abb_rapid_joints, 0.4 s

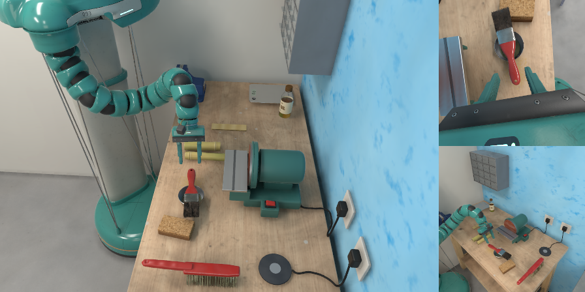R joints -20 14 -29 27 -90 -39 -153, 598 1 1008, 33 -26 -91, -62 -78 -1, 54. Torso joints 708. Camera 1307 -485 1845, -56 49 -67, 66 75 0
MoveAbsJ [-19.9,13.8,-29.5,26.7,-90.5,-38.8,-153.3], vmax, fine, tool0;
g_MoveTo 53.8;
Set_torso [707.6];

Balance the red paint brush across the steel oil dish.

MoveAbsJ [-18.1,15.1,-33.3,26.0,-97.7,-39.2,-153.4], vmax, fine, tool0;
